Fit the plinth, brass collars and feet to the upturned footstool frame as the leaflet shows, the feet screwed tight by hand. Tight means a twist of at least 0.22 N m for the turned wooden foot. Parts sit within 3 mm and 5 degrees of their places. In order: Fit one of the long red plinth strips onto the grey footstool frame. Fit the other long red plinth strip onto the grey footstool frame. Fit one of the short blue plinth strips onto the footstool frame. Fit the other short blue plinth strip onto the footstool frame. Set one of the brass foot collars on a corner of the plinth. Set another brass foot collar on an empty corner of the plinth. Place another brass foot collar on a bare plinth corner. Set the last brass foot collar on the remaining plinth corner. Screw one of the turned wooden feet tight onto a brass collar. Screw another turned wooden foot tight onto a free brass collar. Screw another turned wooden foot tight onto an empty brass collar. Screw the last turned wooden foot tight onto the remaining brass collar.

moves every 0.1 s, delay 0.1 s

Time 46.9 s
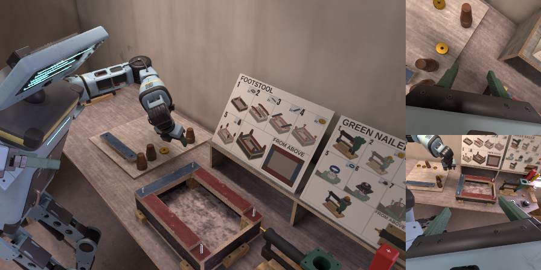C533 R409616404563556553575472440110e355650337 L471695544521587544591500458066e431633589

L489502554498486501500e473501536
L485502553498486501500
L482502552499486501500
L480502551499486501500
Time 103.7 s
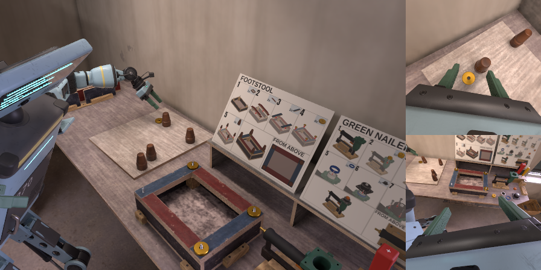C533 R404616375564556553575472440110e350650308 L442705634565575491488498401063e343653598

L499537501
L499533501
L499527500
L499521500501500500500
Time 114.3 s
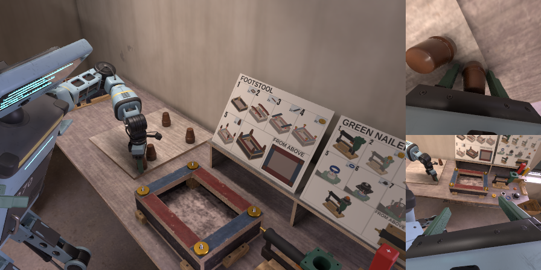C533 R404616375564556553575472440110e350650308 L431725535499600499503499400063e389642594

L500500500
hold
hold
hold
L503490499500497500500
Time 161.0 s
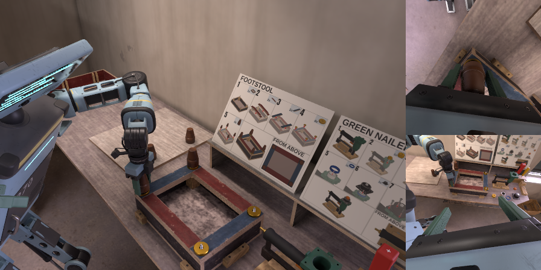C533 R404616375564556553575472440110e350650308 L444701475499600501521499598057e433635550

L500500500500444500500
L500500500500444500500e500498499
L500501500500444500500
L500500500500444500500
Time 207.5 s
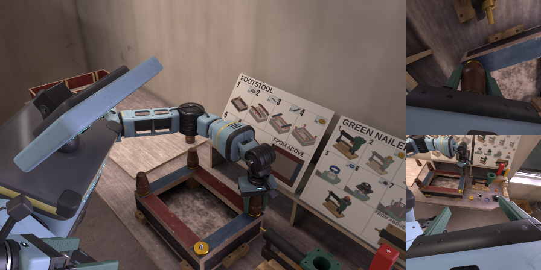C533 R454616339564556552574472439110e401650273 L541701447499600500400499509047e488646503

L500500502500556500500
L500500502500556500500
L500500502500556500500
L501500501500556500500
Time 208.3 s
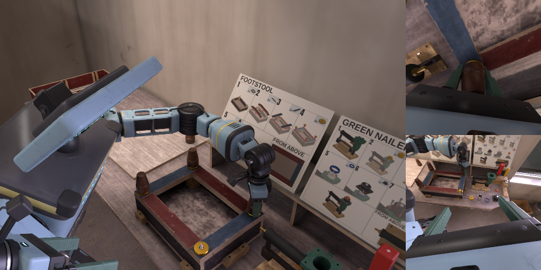C533 R454616339564556552574472439110e401650273 L540702447499600500519500598047e488646503

L501500501500552500500
L501500501500533500500
L501500500500512500500
hold
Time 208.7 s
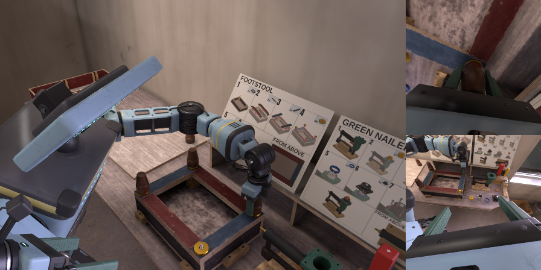C533 R454616339564556552574472439110e401651273 L540702447499600500564501577047e488645503

hold
L501500500500498500510
L500500500500493500500
L500500500500475500500
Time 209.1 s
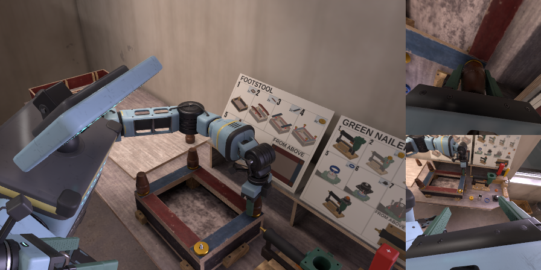C533 R454616339564556552574472439110e401651273 L540702447499600500561501579047e488645503

L500500500500455500500
L500500500500445500500
L500500500500444500500
L500501500500444500500
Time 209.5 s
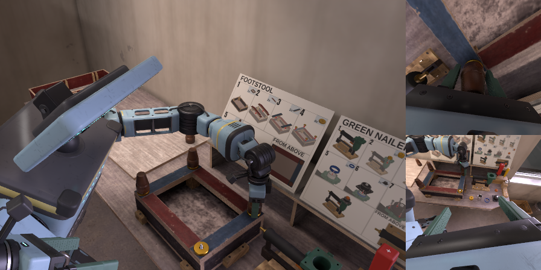C533 R455616339564556552574472439110e401651273 L540701447499600500491500600057e488646504

L500501500500444500500
L500500500500444500500e501497499
L500499499500444500500
L500500499500444500500
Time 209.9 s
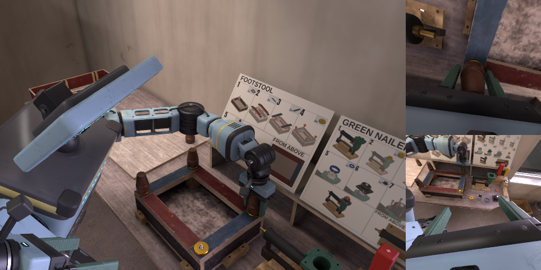C533 R455616339564556552574472439110e401650273 L540702447499600500420499560057e488645503

L500500500500444500500
L500500500500444500500
L500500500500444500500
L500500500500444500500
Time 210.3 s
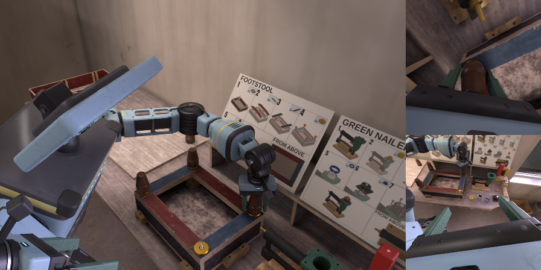C533 R455616339564556552574472439110e401650273 L540702447499600500402499482057e488646503

L500500500500444500500
L500500500500444500500
L500500500500444500500e501498499
L500500500500444500500
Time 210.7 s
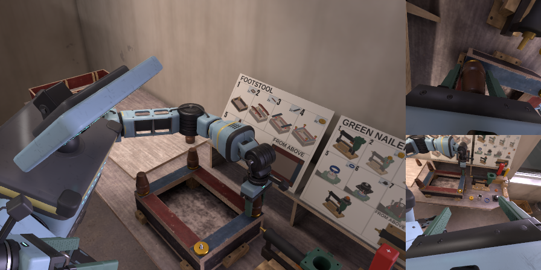C533 R455616339564556552574472439110e401650273 L540702447499600500447499415057e488646503

L500500500500444500500
L499500500500444500500
L500500500500444500500
L500500500500444500500
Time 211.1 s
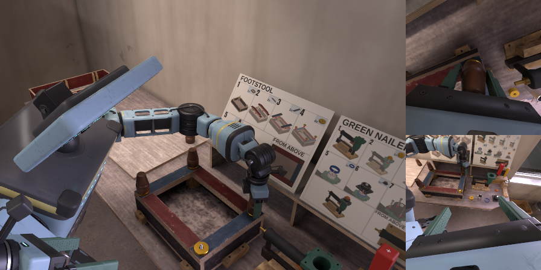C533 R455616339564556552574472439110e401650273 L540702447499600500528500404057e488647503

L500500500501444500500
L500500500501444500500
L500500500500444500500e500498500
L500500500500444500500
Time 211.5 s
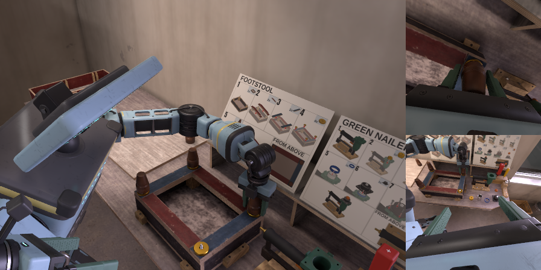C533 R455616339564556552574472439110e401650273 L540702447499600500590501456057e488647503

L500500500500448500500
L500501500500467500500
L500500500500488500500
L500500500500498500500
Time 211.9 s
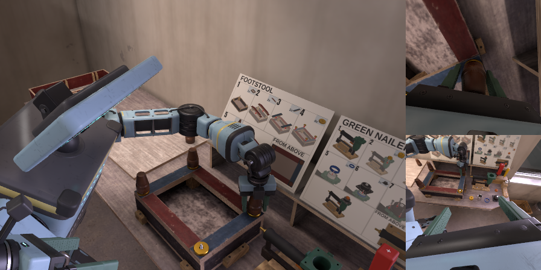C533 R455616339564556552574472439110e401651273 L540702447499600500600501505057e488647503

hold
L500500500500501500481
L500500500500502500500
L500500500500506500500
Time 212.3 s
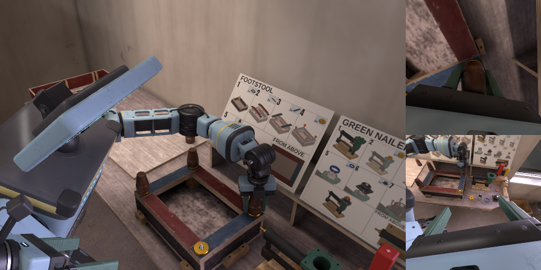C533 R455616339564556552574472439110e401651273 L541702447499600500600501504047e488647503

L499500500500525500500
L499500500500545500500
L499500500500555500500
L499500500500557500500
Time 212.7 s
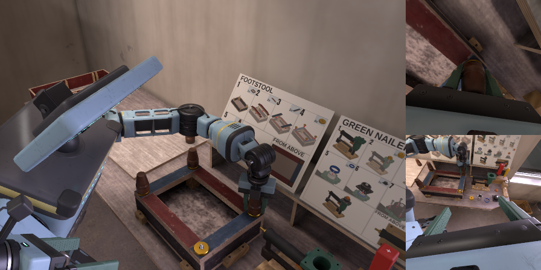C533 R455616339564556552574472439110e401651273 L541702447499600500587501451047e488647503

L499500500500556500500
L499500500500556500500
L499500500500557500500
L499500500500557500500
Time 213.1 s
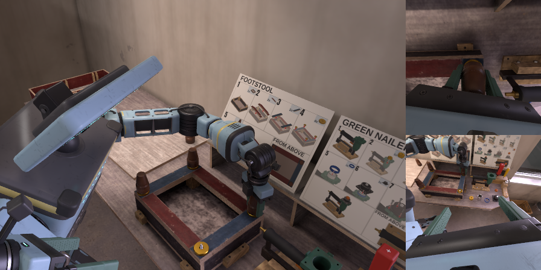C533 R455616339564556552574472439110e401651273 L541702447499600500522500402047e488647503

L499500500500557500500
L499500500500557500500
L499500500500556501500
L499500500500556500500
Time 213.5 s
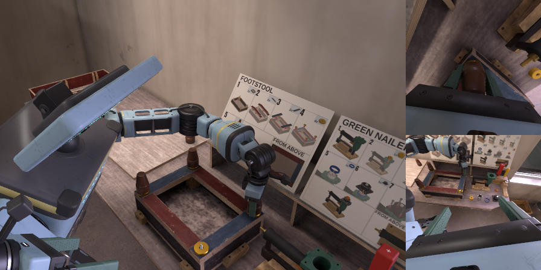C533 R455616339564556552574472439110e401651273 L541702447499600500443499418047e488647503

L499500500500557500500
L499500500500557500500
L499500500500556500500
L500500500500556500500
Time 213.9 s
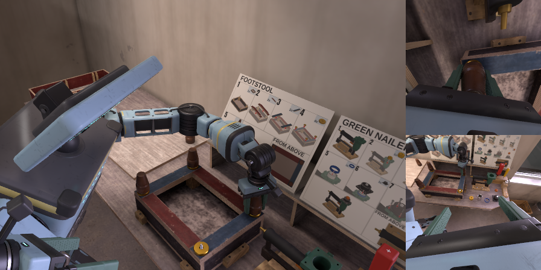C533 R455616339564556552574472439110e401651273 L541702447499600500401499488047e488647503

L500500500500556500500
L500500500500556500500
L500500500500556500500
L500500500500556500500
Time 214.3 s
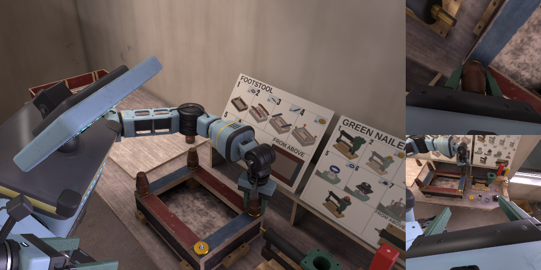C533 R455616339564556552574472439110e401651273 L541702447499600500425499566047e488646503

L500500500500556500500
L500500500500556500500
L500500500500556500500e500495501
L500500500500556500500
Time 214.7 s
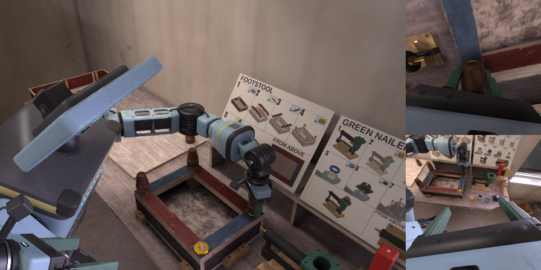C533 R455616339564556552574472439110e401651273 L541702447499600500498500600047e488646503

L500500500500556500500
L500500500500552500500
L500500500500533500500
L500500500500512500500
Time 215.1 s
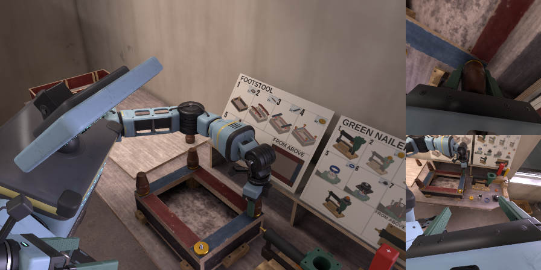C533 R455616339564556552574472439110e401650273 L541702447499600500562501578047e488645503

L500500500500502500500
hold
L500500500500500500510
L500500500500499500500
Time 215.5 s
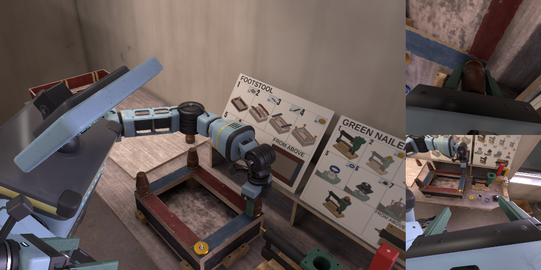C533 R454616339564556552574472439110e401650273 L540702447499600500564501577053e488645503

L500500500500494500500
L500500500500475500500
L500500500500455500500
L500500500500445500500
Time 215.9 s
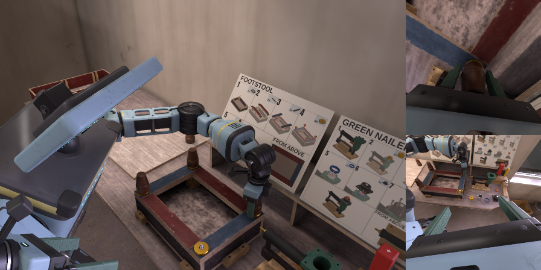C533 R455616339564556552574472439110e401650273 L540702447499600500533500594057e488646503

L500500500500444500500
L500500500500444500500
L500500500500444500500
L500500500500444500500
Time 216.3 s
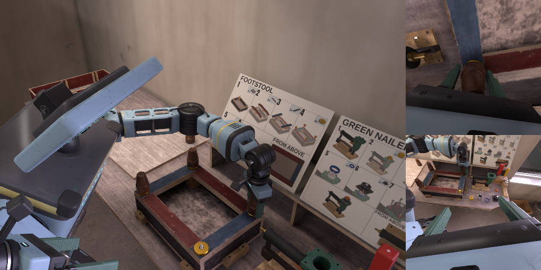C533 R455616339564556552574472439110e401650273 L541702447499600500452499588057e488646503

L500500500500444500500e500497500
L499500500500444500500
L500500500500444500500
L500501500500444500500
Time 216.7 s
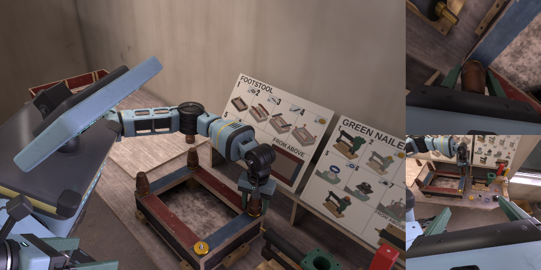C533 R454616339564556552574472439110e401651273 L540702447499600500403499523057e488646503

L500500500500444500500
L500500500500444500500
L500500500500444500500
L500500500500444500500
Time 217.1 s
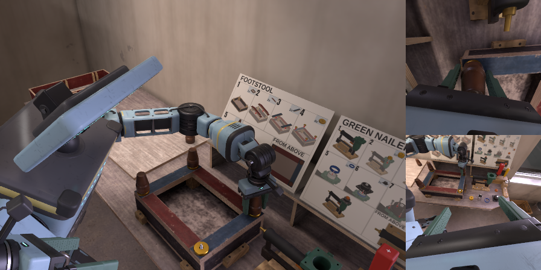C533 R454616339564556552574472439110e401651273 L540702447499600500418499443057e488647503

L500500500501444500500
L500500500501444500500e499498501
L500500500500444500500
L500499500500444500500
